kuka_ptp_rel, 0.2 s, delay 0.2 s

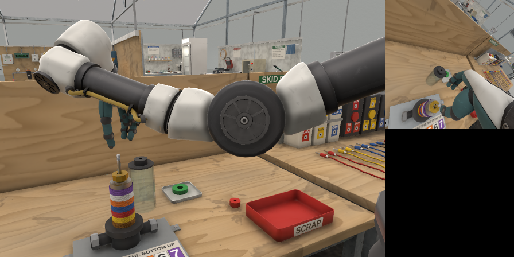R joints 59 -11 49 -44 -104 79, 625 -228 247, 0 0 -100, 13 -99 0, 48, tips 15 15 124, 23 79 125, 6 79 125, -10 40 66, -21 39 59. Torso joints 413. Base. Camera 227 232 413, 41 -88 -24, -91 -41 -1

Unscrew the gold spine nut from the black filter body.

PTP_REL {A1 -2.27, A2 -0.11, A3 -1.43, A4 0.18, A5 2.76, A6 2.46}
GRIP(48.4)
